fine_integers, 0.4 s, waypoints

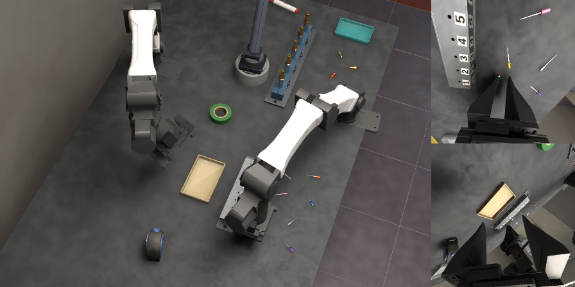R 396 -93 124, -11 58 -81, -79 44 43, 75. L 484 156 25, 3 3 -100, 8 100 4, 20. Camera 1373 265 1656, -55 -14 -83, -30 95 3
39647,-9266,12378,-13002,25145,8865,7500,48385,15585,2501,1261,31061,560,2031

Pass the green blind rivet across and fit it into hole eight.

39647,-9271,12378,-13001,25146,8864,7500,49720,15089,1274,1288,30974,519,2031
